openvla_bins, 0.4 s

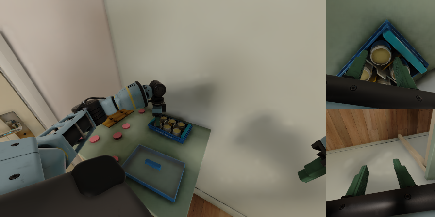R 348 159 234, 6 77 63, -89 -24 39, 50. L -30 76 658, 0 85 53, 3 -53 85, 52. Base. Head 41 32. Camera 802, 0 -85 -53

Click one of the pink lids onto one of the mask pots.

128 128 128 128 128 128 115 74 115 125 128 130 118 138 128 128 128 128 128
